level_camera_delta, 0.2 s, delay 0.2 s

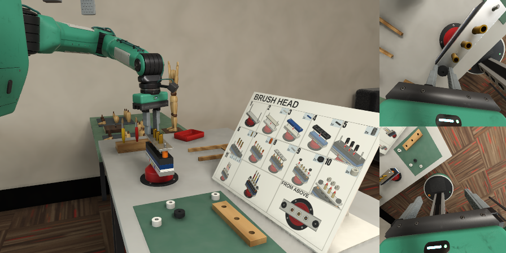R -162 -73 446, 0 100 0, -4 0 -100, 110. L -125 241 955, 0 100 0, -68 0 -73, 26. Base. Camera 381, 0 24 97, 100 1 0

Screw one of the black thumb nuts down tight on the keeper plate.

R500500500 L500500500500593500475 B500500500
